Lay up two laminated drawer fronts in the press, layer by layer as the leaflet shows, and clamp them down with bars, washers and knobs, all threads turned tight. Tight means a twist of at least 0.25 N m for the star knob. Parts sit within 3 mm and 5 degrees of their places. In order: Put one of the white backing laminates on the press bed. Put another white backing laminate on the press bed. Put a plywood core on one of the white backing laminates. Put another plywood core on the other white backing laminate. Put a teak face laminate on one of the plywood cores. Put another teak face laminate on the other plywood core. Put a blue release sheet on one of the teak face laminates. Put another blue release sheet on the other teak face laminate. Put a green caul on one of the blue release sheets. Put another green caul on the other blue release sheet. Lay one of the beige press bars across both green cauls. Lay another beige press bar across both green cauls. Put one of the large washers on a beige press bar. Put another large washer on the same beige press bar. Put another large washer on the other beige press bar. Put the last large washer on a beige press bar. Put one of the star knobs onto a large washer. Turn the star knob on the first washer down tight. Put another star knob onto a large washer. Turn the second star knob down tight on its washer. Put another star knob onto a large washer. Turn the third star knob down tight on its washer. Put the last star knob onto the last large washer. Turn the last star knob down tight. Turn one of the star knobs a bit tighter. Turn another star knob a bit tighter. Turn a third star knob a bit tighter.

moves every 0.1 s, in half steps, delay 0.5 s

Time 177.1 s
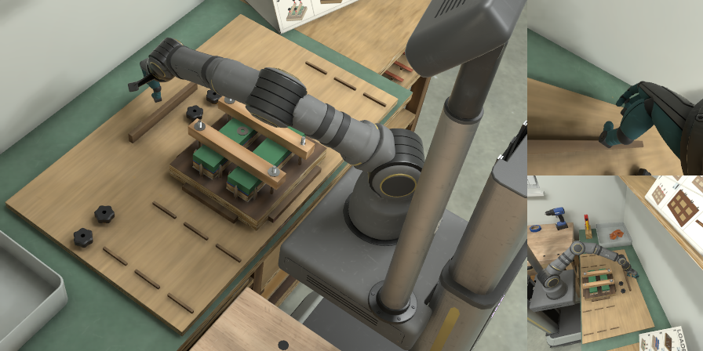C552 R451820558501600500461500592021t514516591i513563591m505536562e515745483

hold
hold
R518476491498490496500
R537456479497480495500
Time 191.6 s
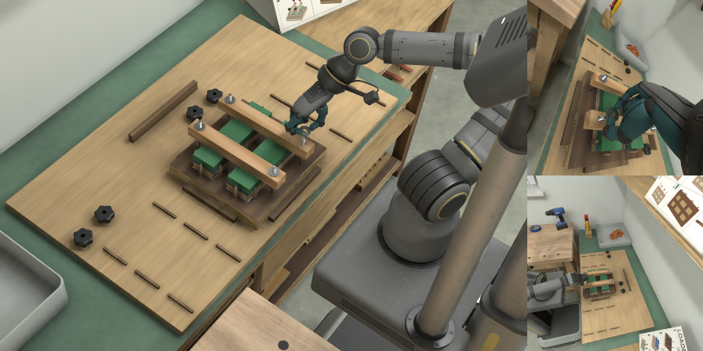C552 R534794510500600500408500461009t514524590i515555591m505537557e629735496

R498512501
R500512500
R501514502
R498516501
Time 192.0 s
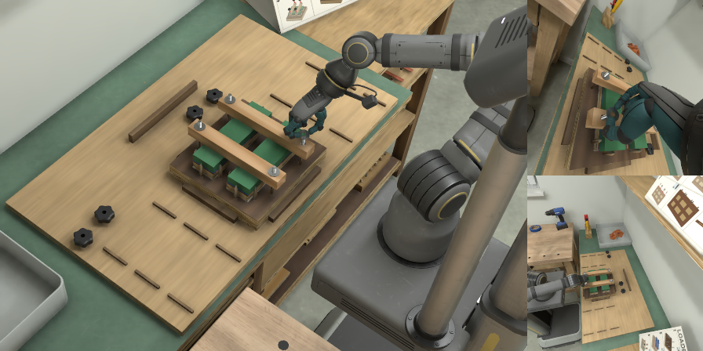C552 R534798510500600500408500461009t514524590i515555591m505537557e629736497

R498518501
R498518501
R500514500
hold
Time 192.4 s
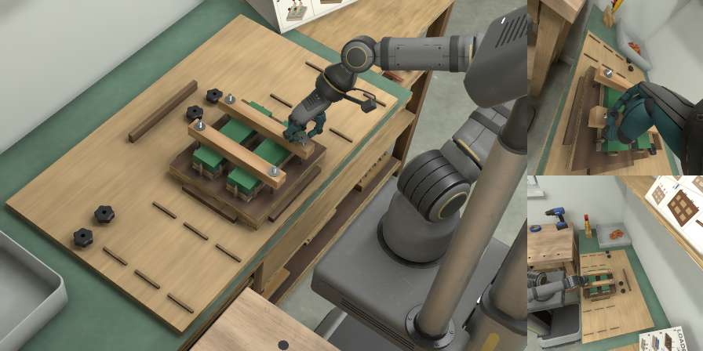C552 R534800510500600500408500461009t514524590i515555591m505537557e629736497

hold
hold
hold
hold
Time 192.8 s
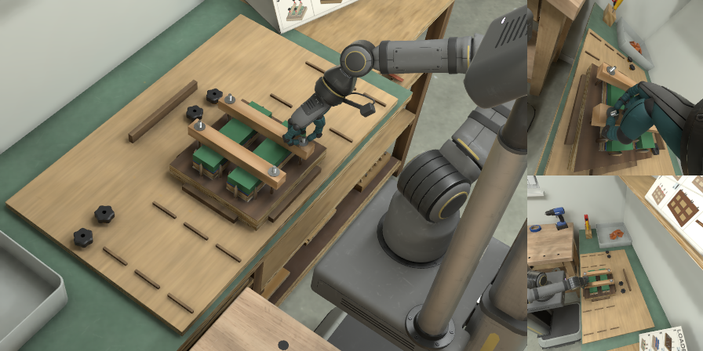C552 R534803510500600500408500461009t514524590i515555591m505537557e628736498

R498502501
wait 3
R498500501t500501500i500499500
R498498501t500499500i500501500
R498494501498500501500t500498500i500502500
R500480500t500497500i500503500e506506499
R500462500t499493501i499506500m500500502e508504494
R500446500m500500504e508498489
R498442501t499496500m500500504e505494488
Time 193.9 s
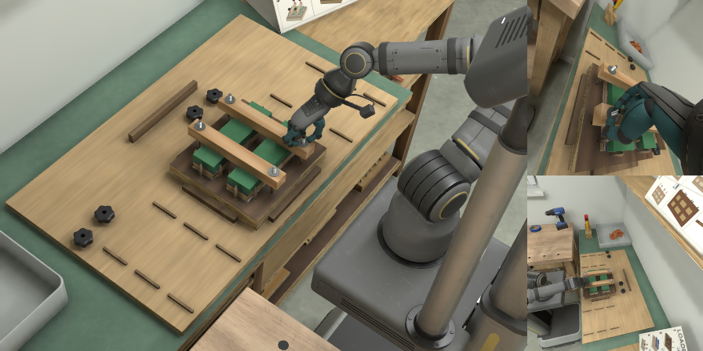C552 R534803510500600500408500461009t514524590i515555591m505537557e628736498

R499456503i500502501m500500503e503496492
hold
Rm500500501
hold
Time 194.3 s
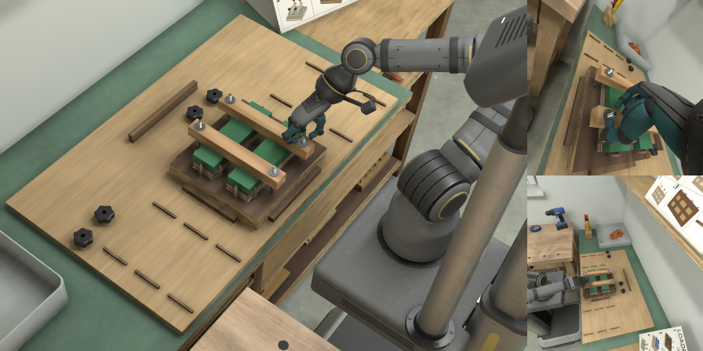C552 R534799510500600500408500461017t514518591i514560591m505537559e629736497

hold
hold
Rt501498503i499503504m500500504
Rt501491510i500511511m499501517
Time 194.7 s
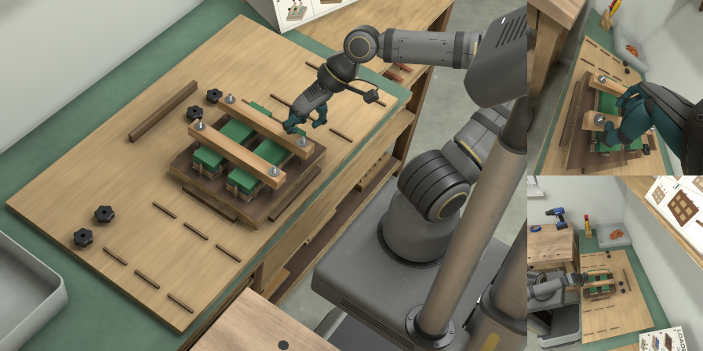C552 R534793510500600500408500461019t513517591i514562592m505536562e630736496

Rt501481513i502521512m498519535
Rt501476509i503523507m498546538
Rt500481504i504515502m499546526
Rt498489500m500536509
Rm500518500
Ri501500500
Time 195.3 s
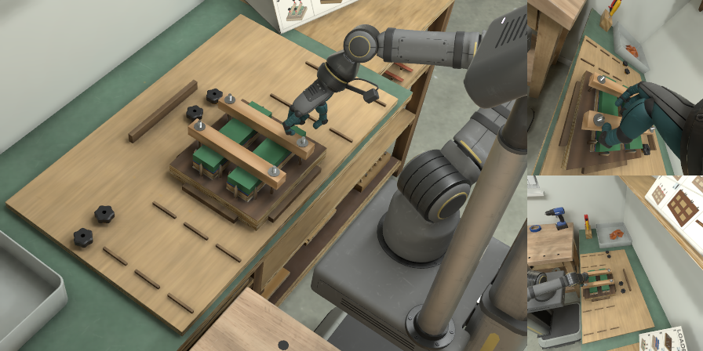C552 R534793510500600500408500461034t514509600i513574602m504538580e630736496

R496498496t500503501i500494501m500497500
R482492473500506500500t500509501i500489501m500489500
R464486446500512500500t500511501i500486501m500488500
R443484419500520500500t500512500i500488500m500489500
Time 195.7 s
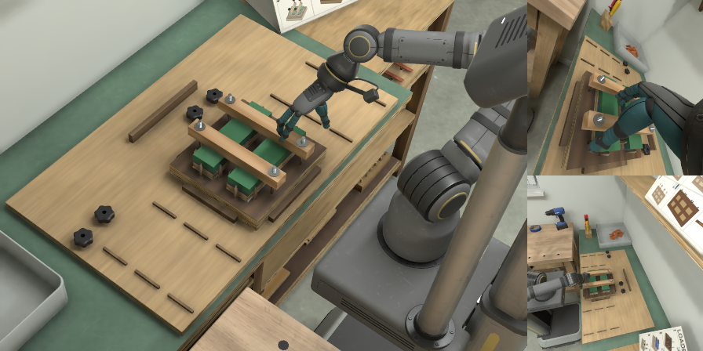C552 R534793510500600500408500461080t513490603i517589604m503586606e630736496

R428488402500526500500t500511500i500496500
R417496396500528500500t500505500i500496500m500495500
R408502397500530500500t500502500i501500500m500498500
R401512402498530501500t500509500i500493500m500497500
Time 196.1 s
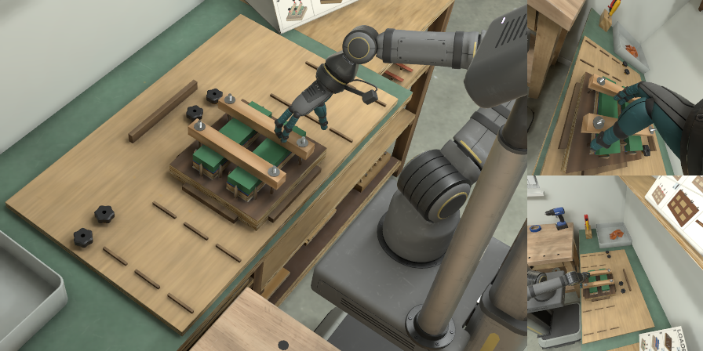C552 R532792506500600500407500463069t513497605i517578605m503579605e629734495

R394518410498532501500t500502500i500498500
R388526420499534503500t500507500i500495500m500497500
R381530428499534503500t500499500i500501500
R377534439499534503500m500499500
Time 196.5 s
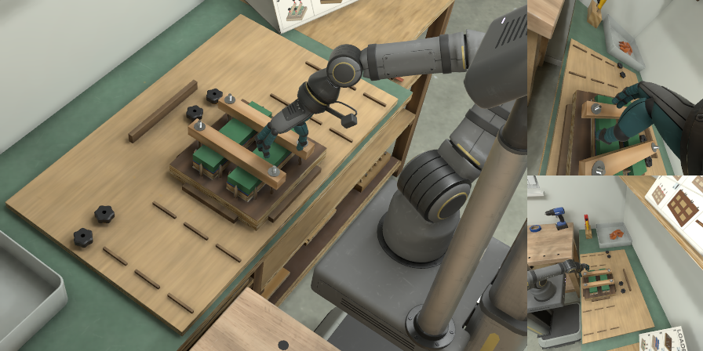C552 R519791490501600501402501478054t513506605i518572605m503573605e618722489

R372532450499534503500
R368530465502534504500
R363530477502532504500
R362534489
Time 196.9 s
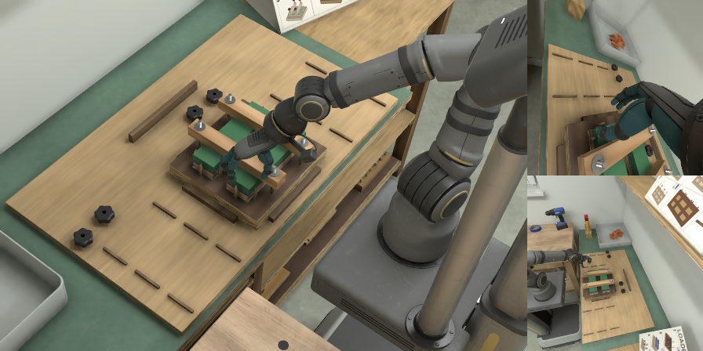C552 R502794477501600500400501496045t513511605i518568605m503570605e596710477

R362538498499508503500
R365542508499492503500
R366542518499480503500
R368542526499474503500
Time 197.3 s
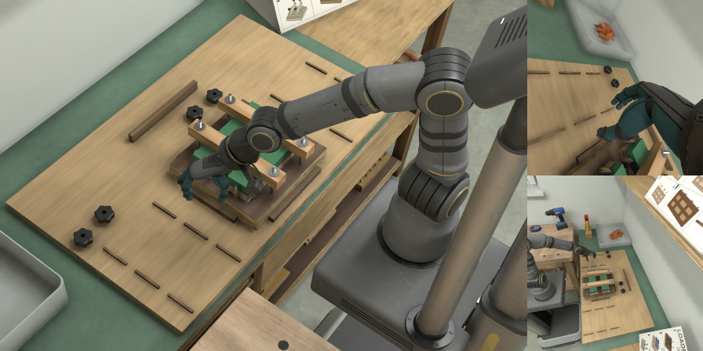C552 R481799469501600500401501515047t513510605i518570605m503570605e572711455

R371540533499472503500
R390540535499476503500
R413536532499480503500e431580541
R443526524e455558527
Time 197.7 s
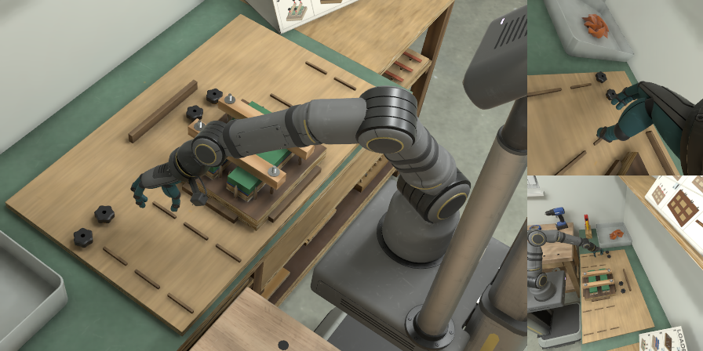C552 R459806469501600501401501516047t513509605i518570605m503570605e551721450

R465514515499492503500e474538515
hold
hold
R499498503
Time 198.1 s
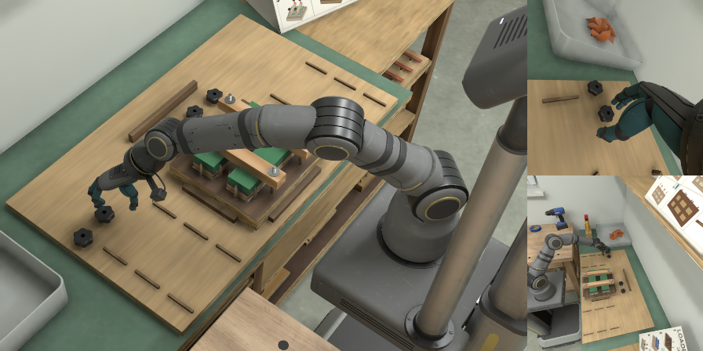C552 R440813474501600500400501502047t513509605i518570605m503570605e535735458

hold
hold
hold
hold
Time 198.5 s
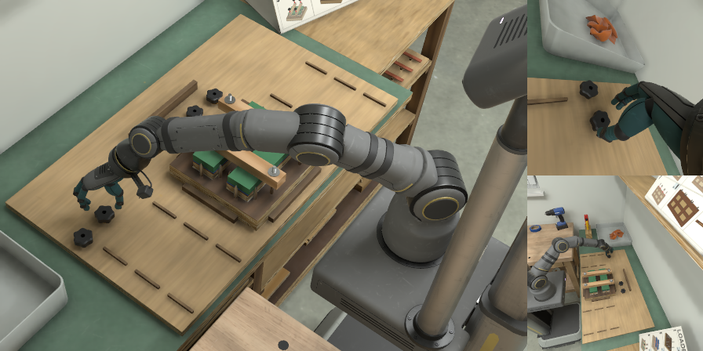C552 R435815476501600500400501499047t513509605i518570605m503570605e532740459

R504496503
hold
hold
R501498502
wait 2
R501518502
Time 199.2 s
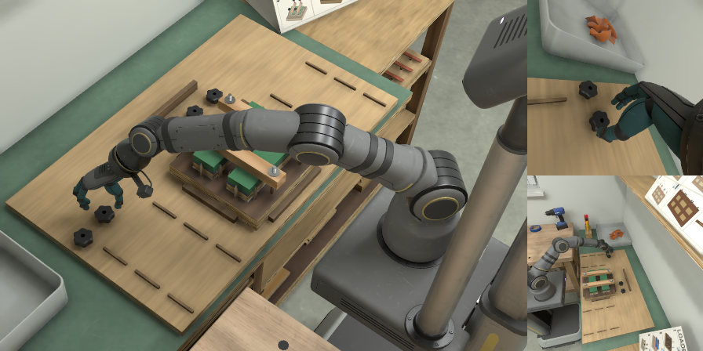C552 R436815476500600500400500498047t513509605i518570605m503570605e532740460

R502536504501500502500
R502544504
R502538504
R501524502
R502510499498500501500
hold
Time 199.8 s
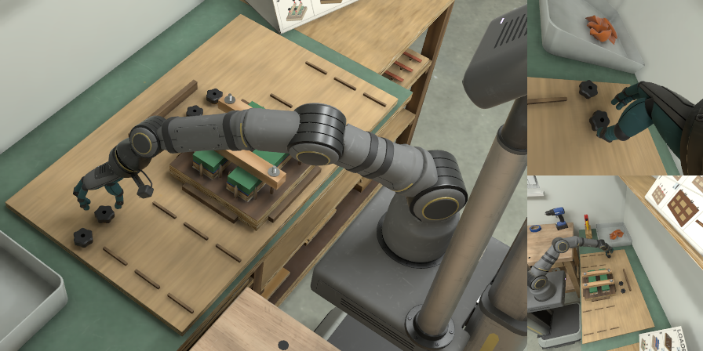C552 R436817476500600500400500498047t513509605i518570605m503570605e532741460

hold
hold
Rt500503500i500498500m500497500
Rt500505500i500495500m500495500
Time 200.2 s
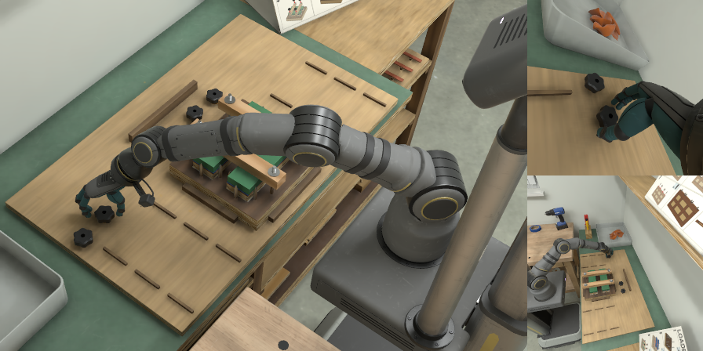C552 R436822476500600500400500498047t513509605i518570605m503570605e531743461

Rm500495500
Rt500504500i500495500m500495500
Rt500504500i500495500m500495500
R501500502t500504500i500495500m500495500
Rt500504500i500494500m500495500
Rt500505500i500494500m500494500
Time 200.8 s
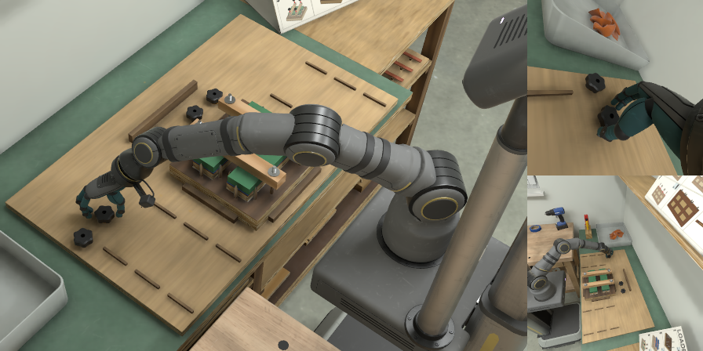C552 R436822476499600500400499498041t513512605i518567605m503566605e531742461

Rt500505499i500496499m500498499
Rt501519495i500489497m500495498
Rt503531489i499482494m500491496
Rt503534487i499480493m500489496
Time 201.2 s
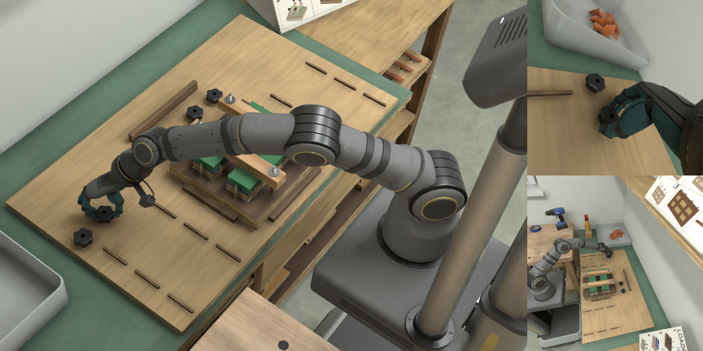C552 R436822476499600500400499498032t513516605i518561606m503561606e531742461

R502494504i499478492m501487495
R506472508500498500500t503533487
R515446517500496500500
R539428538500490500500
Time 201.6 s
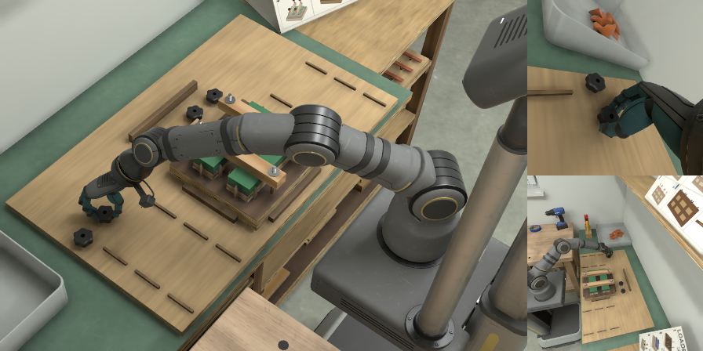C552 R436822476499600500400499498028t513518604i518559605m503559605e531742461

R565422559500486500500
R583422577500480500500
R591422584500478500500
R593424587499476498500e566442543
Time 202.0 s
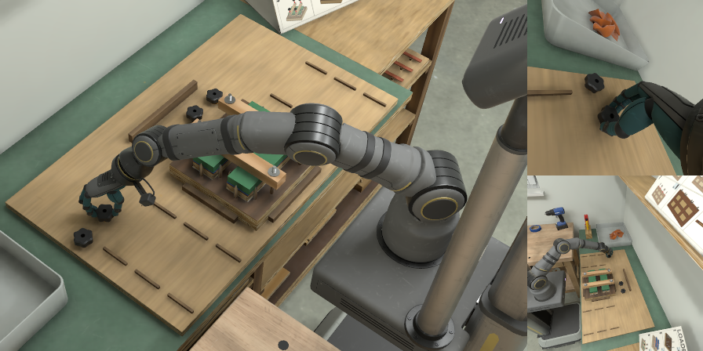C552 R436819477499600500400499497027t513519604i517559605m504559605e532740461

R596426588499476498500e563450536
R597430590499476498500
R597434590499476498500
R599438594499476498500
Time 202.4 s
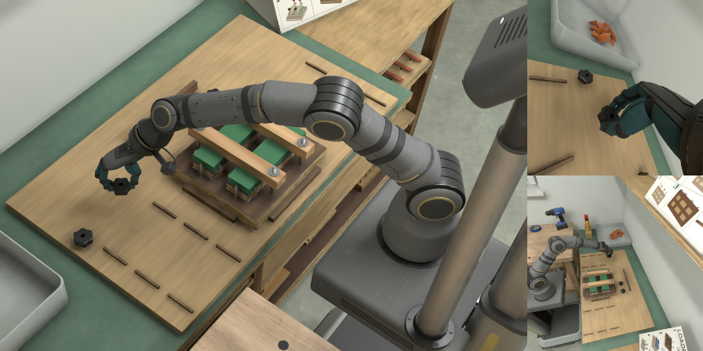C552 R448807488499600500401499488027t513519604i518559605m504559605e541729469

R598442592499476498500
R588456581499480498500
R572472567500482500500
R548486545
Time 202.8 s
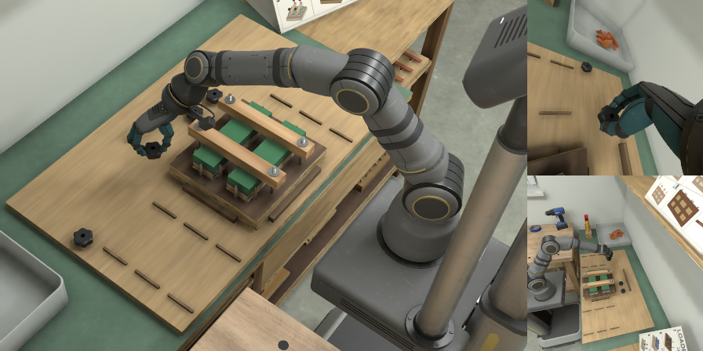C552 R465794504499600500404499474027t513519604i518559605m504559605e552721474

R528494529
R513496513499498498500
hold
hold
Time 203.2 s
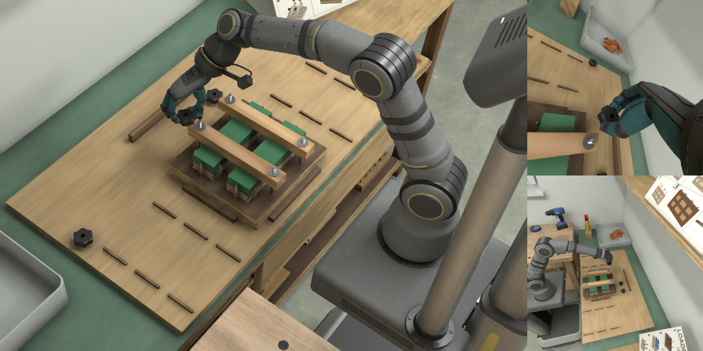C552 R478787515499600500407499464027t513519604i518559605m504559605e558718479

R500500500
hold
hold
hold
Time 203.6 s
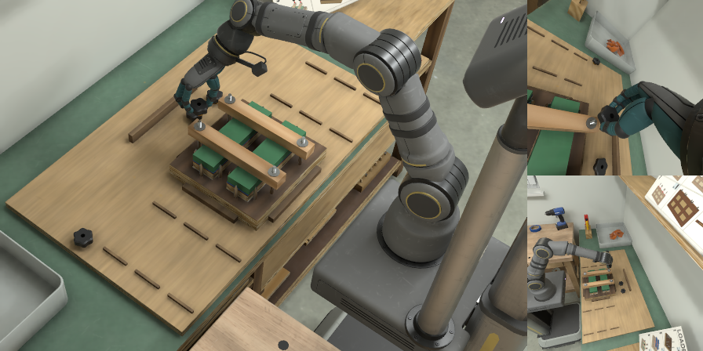C552 R481786519499600500408499461027t513519604i518559605m504559605e559718480

hold
R500500500
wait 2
R502510499
R501520497502500499500
R501530497
R501532497
R502530499
R501526502
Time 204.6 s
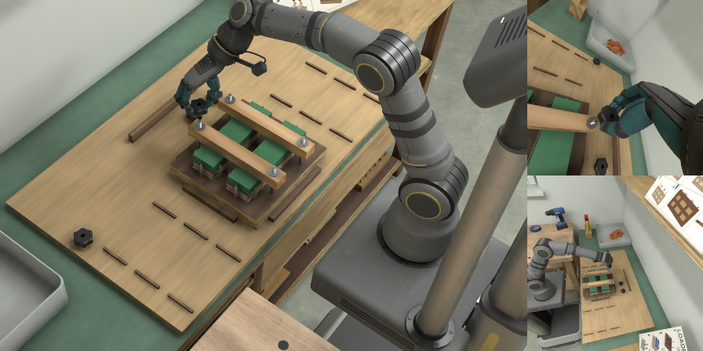C552 R481787518500600500408500461027t513519604i518559605m504559605e559718480

R501520502
R501518502
R501514502
R500510500500506500500
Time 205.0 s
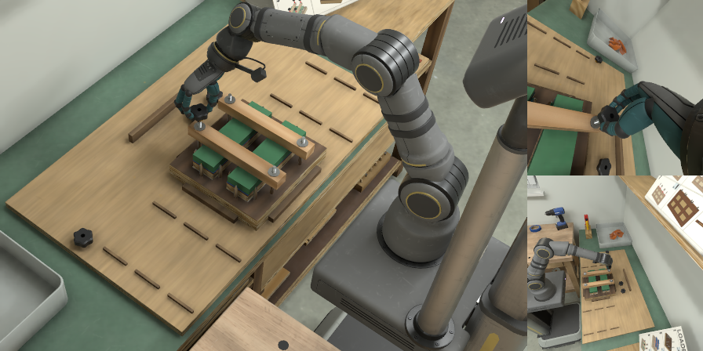C552 R481791518500600500408500461027t513519604i518559605m504559605e558719481

R500506500500540500500t505533487m499487496
R498506501500580500500
R498506501500610500500
R501506502499624498500
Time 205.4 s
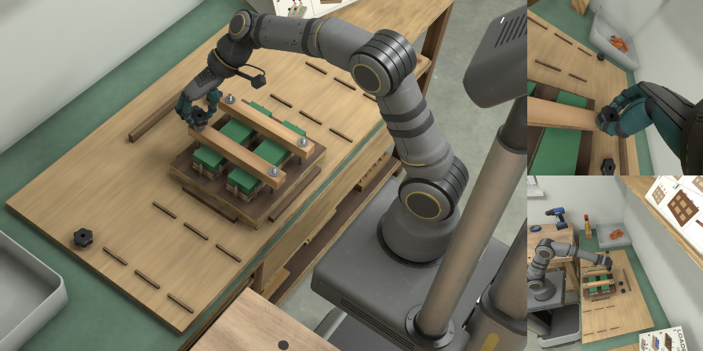C552 R481795518500600500408500461027t513519604i517559605m504559605e557719481

R501508502500624500500e503488418
R501508502500622500500
R501508502501622502500
R501508502501626502500
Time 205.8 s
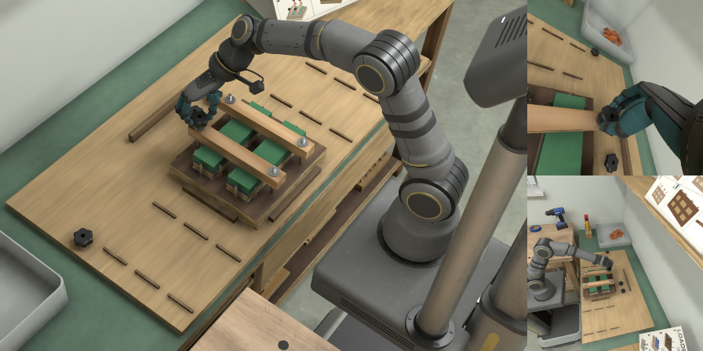C552 R481795518500600501401500486027t514519605i517559605m503559605e561716476

R501504502503630501500t502533487
R501504502504628500500
R500504500504598500500
R500504500504558500500
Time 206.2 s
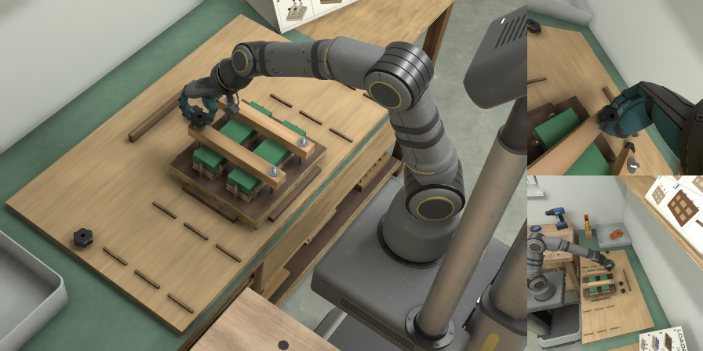C552 R481795518501600500415501552027t514519604i517559605m502559605e559715462

hold
R500504500500508500500
hold
hold
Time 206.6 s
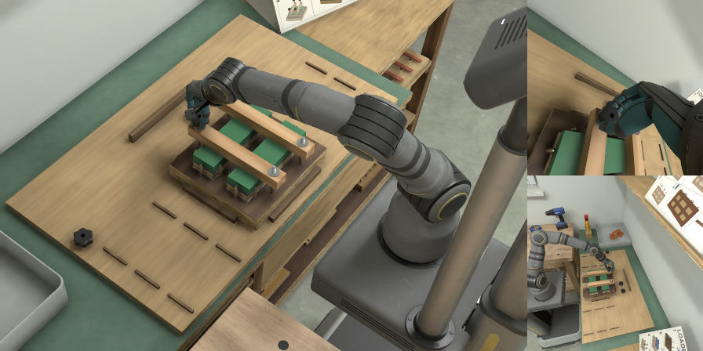C552 R481795519500600499469501595027t514519604i517559605m502558605e546728442

Rt502521494i500486497m501492498
Rt500504500i500498500m500499500
Rt500499500i500501500m500501500
Rt500499500i500501500m500501500
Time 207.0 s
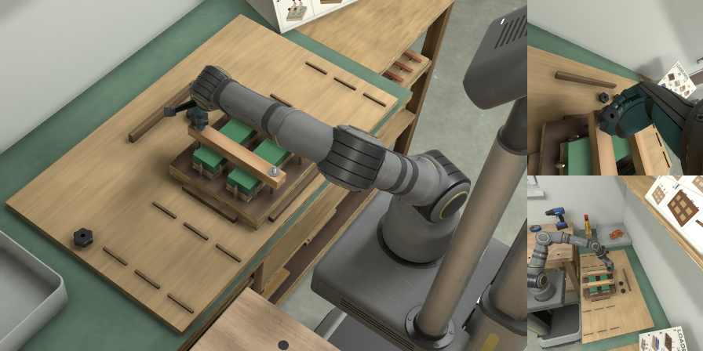C552 R481795518500600501485499599027t513519604i517559605m502559605e543731440

Rt500498500i500502500m500502500
Rt500498500i500502500m500502500
Rt500492499i500507499m500507499
R501500502t500490499i500511499m500510499
Rt500493500i500508500m501508500
Ri500503500m501504500
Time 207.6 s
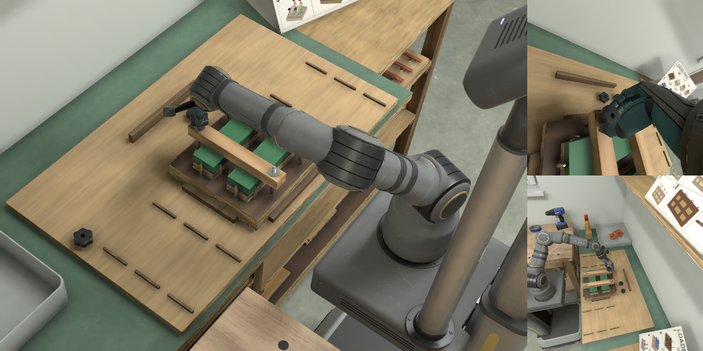C552 R481796518500600501485499599032t513517605i517562606m502561606e543732440

hold
hold
R500500504
R500502509
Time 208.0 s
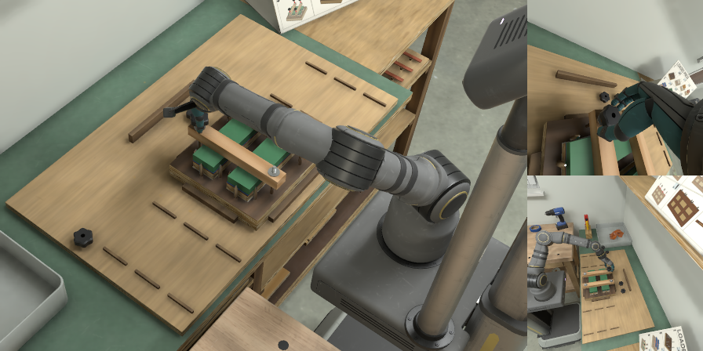C552 R481796518500600501485499599051t513508604i517572605m503571605e543732440

R501504515
R500504518
R495502521500498500500
R479500520500494500500
R466500522500488500500
R463500530500486500500t500503500
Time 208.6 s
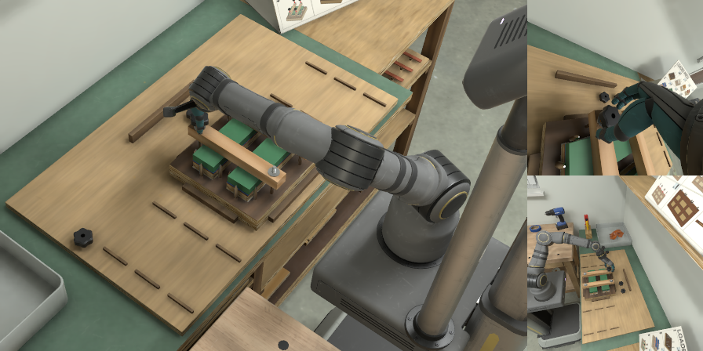C552 R481796519500600500485500599051t513507605i517571605m503571605e543732441

R473500540500484500500
R492500547500484500500t500507500
R510500546500484500500t499509500
R527500536500484500500t497510500
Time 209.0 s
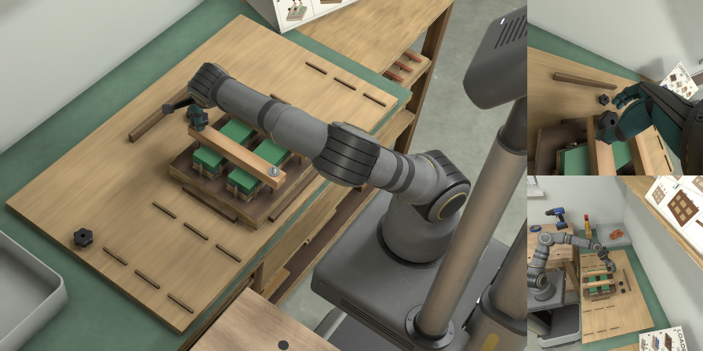C552 R477796522500600500481500598055t512503604i517571605m503571605e541733444

R540500522500482500500t493508500
R546500502500482500500t490503499
R542502481500482500500t490498499
R529502463500482500500t492493500
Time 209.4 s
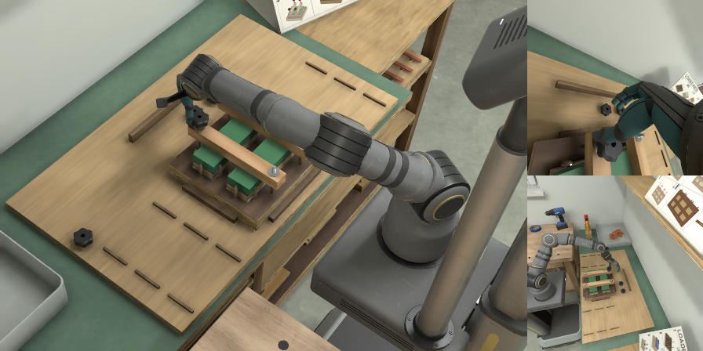C552 R475797528500600500474500597053t518505604i517571605m503571605e539732450

R511502454500482500500t495490500e529478478
R491502451500482500500t499488501e519488479
R474502457498484501500t502489501e504498487
R459502472498484501500t505491501
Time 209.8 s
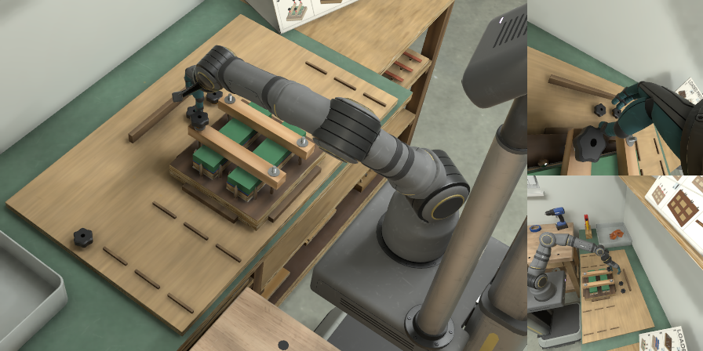C552 R481796529500600501464499593039t511519603i517571605m503571605e544727451

R452500489498484501500t508495501
R452500511500484500500t509499501
R460500527500484500500t509504501
R475500539500484500500t507507500
